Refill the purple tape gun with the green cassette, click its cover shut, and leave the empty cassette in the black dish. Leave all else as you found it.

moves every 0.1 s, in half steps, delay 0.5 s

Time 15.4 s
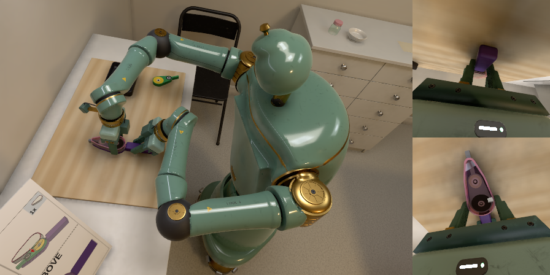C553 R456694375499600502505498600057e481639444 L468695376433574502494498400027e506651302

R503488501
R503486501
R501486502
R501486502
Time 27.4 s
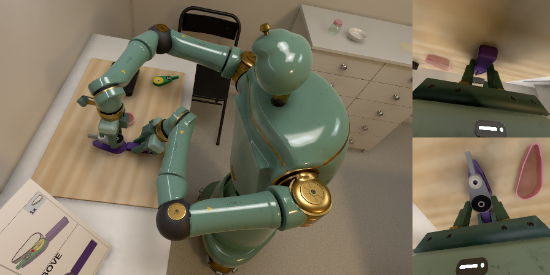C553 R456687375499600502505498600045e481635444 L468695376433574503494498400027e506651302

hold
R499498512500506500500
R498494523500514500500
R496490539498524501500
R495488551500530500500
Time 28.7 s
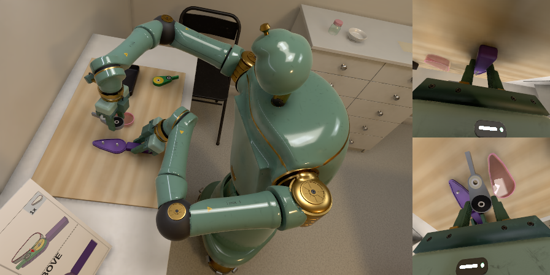C553 R453683391500600502539498592045e485634458 L468695376433574503494498400027e506651302

R493496554502534499500
R495500555500534500500
R494498554501532502500
R492498553500532500500
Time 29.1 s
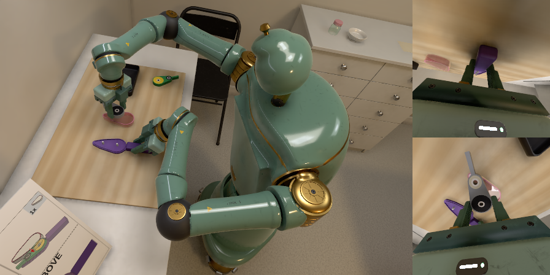C553 R451683403500600501560499580045e488635466 L468695376433574502494498400027e506651302

R490498553502534499500
R489498556502534499500
R491498555500534500500
R492498553500534500500
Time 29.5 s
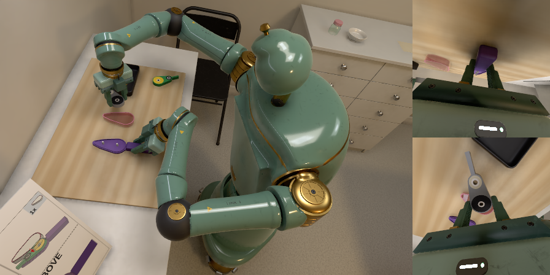C553 R448682414500600502578499562045e491636474 L468695376433574502494498400027e506651302

R492500553501534502500
R491504551501532502500
R492510553500532500500
R492514553502532499500
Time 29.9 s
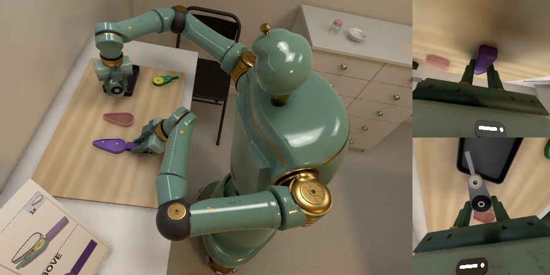C553 R445682426501600501591498541045e495636480 L468695376433574503494498400027e506651302

R492516544502530499500
R493514532500526500500
R496512524500518500500
R497508517501512502500
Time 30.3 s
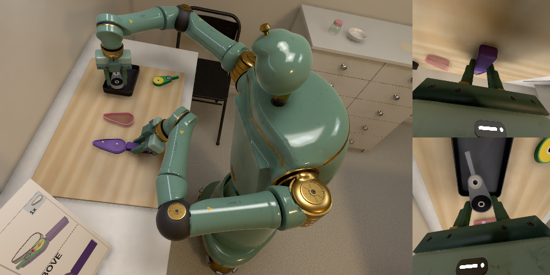C553 R443683437501600501598499518045e499638485 L468695376433574502494498400027e506651302

R498504510501508502500
hold
R500498500500500500500
hold
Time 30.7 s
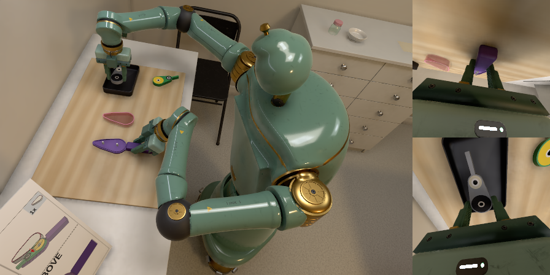C553 R441687445502600501600498499045e501640487 L468695376433574502494498400027e506651302

R502500499
R502504499
R504506498
R505508496
R504508494
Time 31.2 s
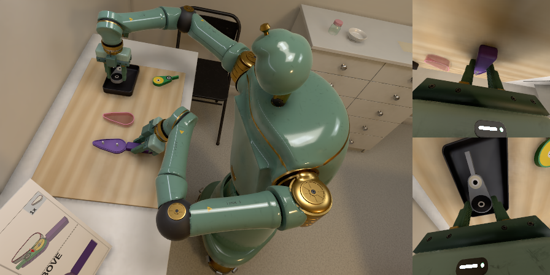C553 R440687446502600501600498495045e501640488 L468695376433574502494498400027e506651302

R505508496
R503508496
R504508498
R505508497
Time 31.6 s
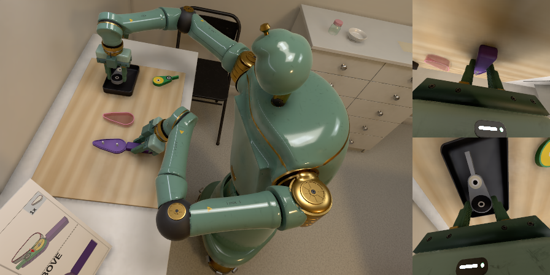C553 R440689446501600501600499495045e501641488 L468695376433574502494498400027e506651302

R505510497
R504510498
R504510498
R502508499
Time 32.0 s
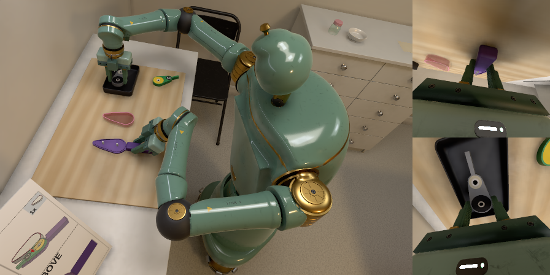C553 R441691445502600501600498496045e501642488 L468695376433574502494498400027e506651302

R500506500
R500506500
hold
R502504499
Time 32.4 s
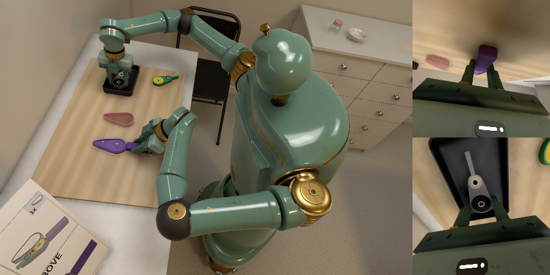C553 R442693445502600501600498496045e502643488 L468695376433574503494498400027e506651302

R501504502
R501504502
R503502501
R502502499
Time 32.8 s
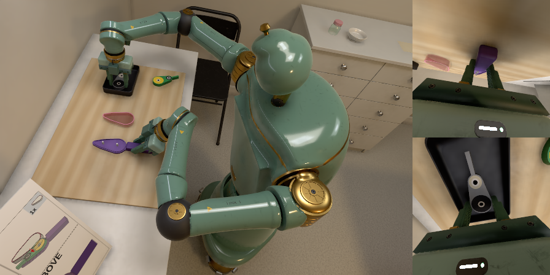C553 R442694445502600501600499496045e502644488 L468695376433574503494498400027e506651302

R502502499
R502502499
hold
hold
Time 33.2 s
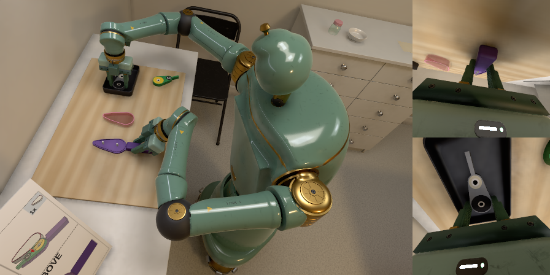C553 R442695445502600501600498496045e502644489 L468695376433574502494498400027e506651302

hold
R502502499499500498514
R502502499499500498505
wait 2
R500498500500500500508
hold
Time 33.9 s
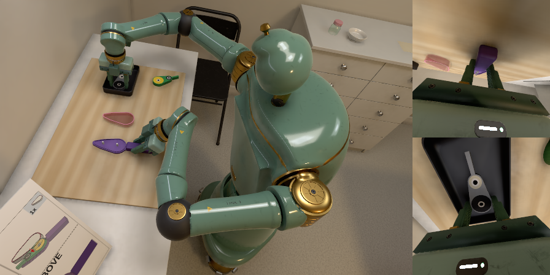C553 R442696445501600501600499495057e502644489 L468695376433574502494498400027e506651302

hold
hold
R502496499
R503490501
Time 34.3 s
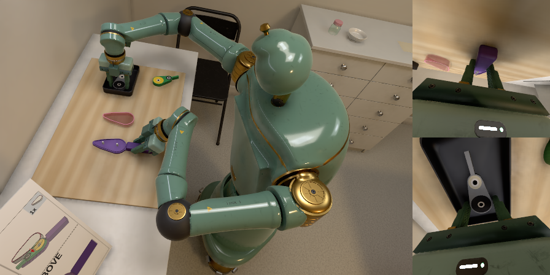C553 R442696445502600501600498495052e502645489 L468695376433574502494498400027e506651302

R503484501
R503478501
R500474500
R499474498
R502478499
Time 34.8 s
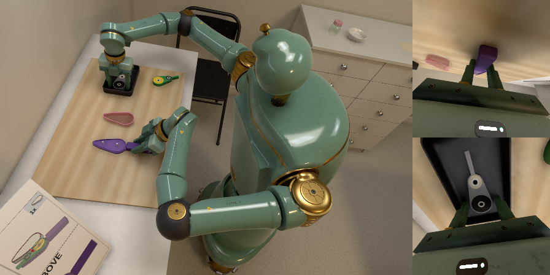C553 R442695445502600501600498495058e502644489 L468695376433574503494498400027e506651302

R505482502500502500500
R512484506500508500500
R519486508500514500500
R525486510500520500503
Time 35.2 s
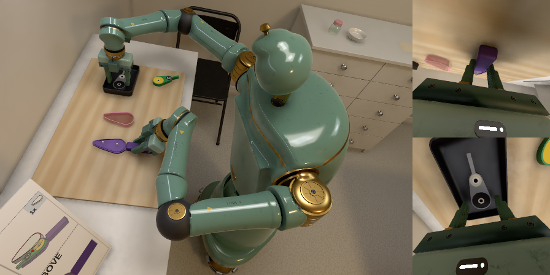C553 R442690445502600501600498495058e502642488 L468695376433574503494498400027e506651302

R529488510500526500500
R536488512500530500500
R542488513500532500500
R544490513502534499500
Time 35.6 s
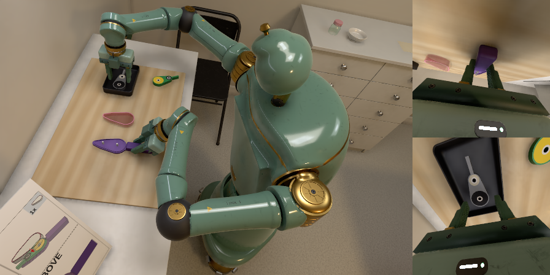C553 R444687446502600501599498490058e503641490 L468695376433574503494498400027e506651302

R541494512502534499500
R537496513499532498503
R535498514499530498500
R535500512499528498500
